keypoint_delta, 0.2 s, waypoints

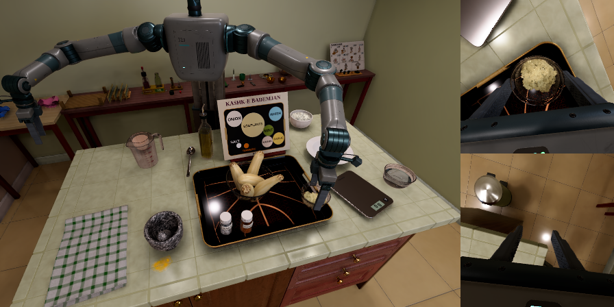R -915 624 865, -15 99 -5, -37 0 93, 64. L 318 679 553, 0 100 0, -16 0 -99, 109. Base. Camera 777, -1 65 76, 100 1 0

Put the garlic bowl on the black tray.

R500500500500500499500501499 L499532500503500509500501489 B500500500
